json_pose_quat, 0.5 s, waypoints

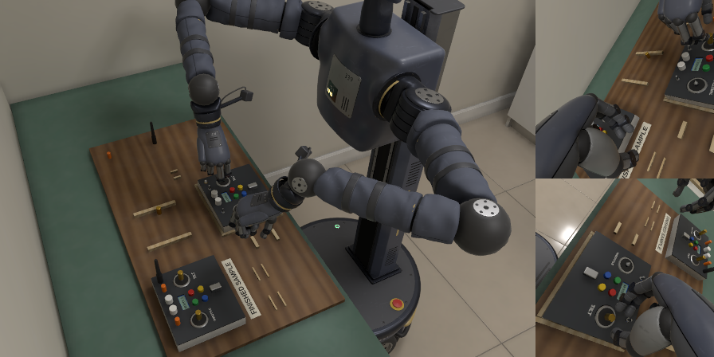R 432 -53 93, -4 -29 -96, 14 95 -29, 22, tips 15 28 124, 24 65 125, 6 65 125, -10 40 66, -22 39 60. L 456 214 138, 0 0 -100, -81 59 0, 23, tips 15 -28 125, 23 -66 126, 7 -66 125, -10 -40 66, -22 -39 60. Base. Camera 764 894 1018, -32 -64 -69, -90 44 1
{"right": {"position": [0.432, -0.053, 0.093], "rotation": [0.010, -0.070, -0.986, 0.149], "gripper": 0.022, "thumb": [0.015, 0.028, 0.124], "index": [0.024, 0.065, 0.125], "middle": [0.006, 0.065, 0.125], "ring": [-0.010, 0.040, 0.066], "little": [-0.022, 0.039, 0.060]}, "left": {"position": [0.456, 0.214, 0.138], "rotation": [0.003, -0.451, 0.893, 0.000], "gripper": 0.023, "thumb": [0.015, -0.028, 0.125], "index": [0.023, -0.066, 0.126], "middle": [0.007, -0.066, 0.125], "ring": [-0.010, -0.040, 0.066], "little": [-0.022, -0.039, 0.060]}, "base": [0.000, 0.000, 0.000]}

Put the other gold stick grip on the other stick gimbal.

{"right": {"position": [0.549, -0.048, 0.092], "rotation": [0.014, -0.444, -0.895, 0.029], "gripper": 0.025, "thumb": [0.015, 0.027, 0.124], "index": [0.024, 0.067, 0.125], "middle": [0.006, 0.067, 0.125]}, "left": {"position": [0.456, 0.214, 0.139], "middle": [0.007, -0.067, 0.125], "little": [-0.021, -0.039, 0.060]}}
